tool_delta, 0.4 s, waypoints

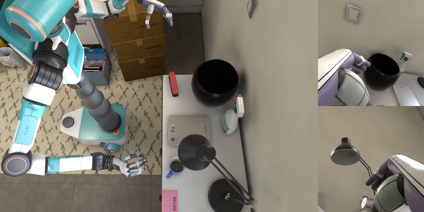R -118 985 190, 92 16 36, 38 -59 -71, 23, tips 15 29 122, 21 66 123, 4 67 123, -12 67 120, -28 69 108. L -34 807 795, 12 55 -83, -98 -4 -17, 93, tips 15 10 122, 21 -103 119, 4 -105 123, -13 -106 119, -28 -101 98. Camera 1168, -4 91 41, 100 5 0

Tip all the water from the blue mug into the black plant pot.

R475493503477477547499t500500500m500500499r500500500l500500500 L500500500500500500500
